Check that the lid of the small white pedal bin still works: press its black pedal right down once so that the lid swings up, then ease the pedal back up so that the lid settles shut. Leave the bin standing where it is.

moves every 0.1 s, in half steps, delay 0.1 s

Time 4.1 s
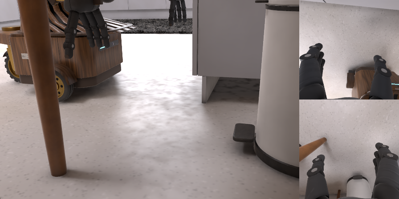C519 R457533446500600500534500594126t500425645i523574647m500574647r477574647e391422431 L527533603500600500466500406126t500576645i523426647m500426647r477426647e450500630

hold
R500504500e500506500 L500504500
R500518500e500520500 L500518500e500520500
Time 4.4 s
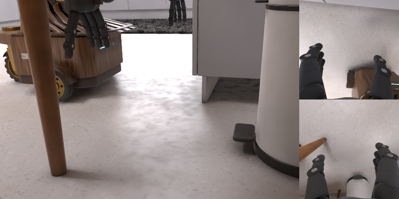C519 R457534446500600500534500594126t500425645i523574647m500574647r477574647e391422431 L527534603500600500466500406126t500576645i523426647m500426647r477426647e450500630

R500536500e486552507 L500536500e500534500
R502548501e469586521 L500546500e497540501
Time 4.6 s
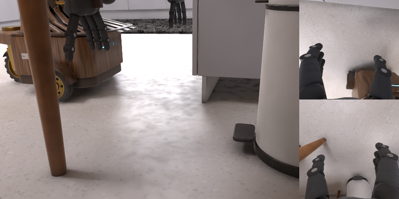C519 R457537446500600500534500594126t500425645i523574647m500574647r477574647e389428432 L527538603500600500466500406126t500576645i523426647m500426647r477426647e450504630

R502550501e470590524 L500548500e497542501
R500544500e489560510 L500544500e500542500
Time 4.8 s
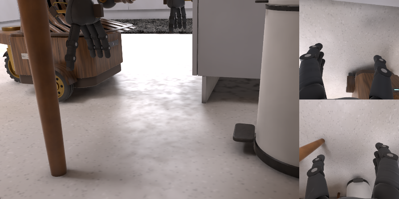C519 R457543446500600500534500594126t500425645i523574647m500574647r477574647e386438435 L527543603500600500466500406126t500576645i523426647m500426647r477426647e450508631

R500532500e523504482 L500532500e503540499
R500516500e542466471 L500516500e503528499
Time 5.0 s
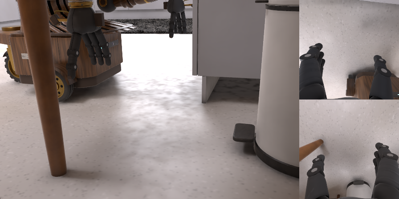C519 R457547446500600500534500594126t500425645i523574647m500574647r477574647e388440433 L527547603500600500466500406126t500576645i523426647m500426647r477426647e450513631

hold
L500498500
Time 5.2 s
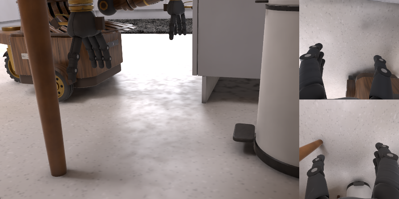C519 R457548446500600500534500594126t500425645i523574647m500574647r477574647e391436431 L527548603500600500466500406126t500576645i523426647m500426647r477426647e450514630

hold
hold
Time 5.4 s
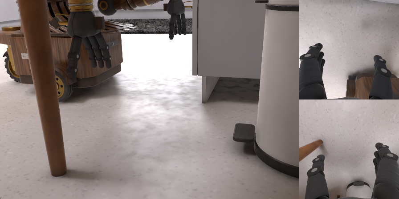C519 R457548446500600500534500594126t500425645i523574647m500574647r477574647e391437431 L527548603500600500466500406126t500576645i523426647m500426647r477426647e450514630

R512500499499500497500
R525502498500500496500
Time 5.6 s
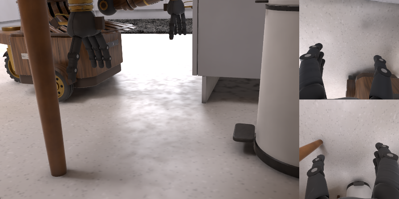C519 R458548446501600500534500594126t500425645i523574647m500574647r477574647e388441433 L527548603500600500466500406126t500576645i523426647m500426647r477426647e450514630

R529506500501500494500
R530506501499502493500
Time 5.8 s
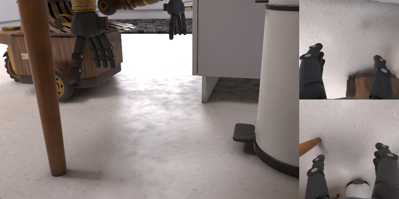C519 R461548446503600500534499594126t500425645i523574647m500574647r477574647e383451438 L527548603500600500466500406126t500576645i523426647m500426647r477426647e450514630

R545508498498502490500
R564510498499502488500
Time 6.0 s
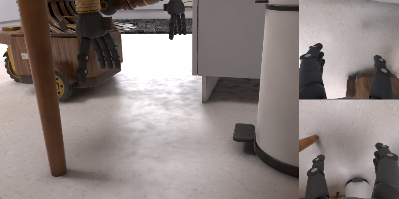C519 R468549446508600500535497594126t500425645i523574647m500574647r477574647e382461443 L527548603500600500466500406126t500576645i523426647m500426647r477426647e450514630

R577512500499502487500
R588514500499500482500
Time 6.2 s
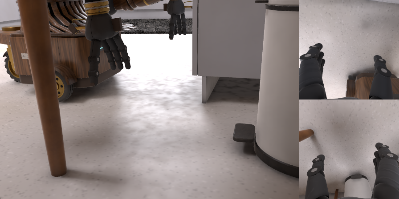C519 R477551446513599500535495594126t500425645i523574647m500574647r477574647e384476451 L527548603500600500466500406126t500576645i523426647m500426647r477426647e450514630

R595516499497500481500
R596516497497502481500
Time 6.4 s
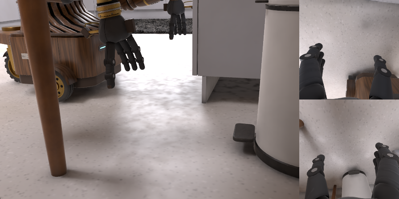C519 R485552446518598500535494594126t500425645i523574647m500574647r477574647e390487458 L527548603500600500466500406126t500576645i523426647m500426647r477426647e450514630

R596516497498504479500
R596516497498504479500
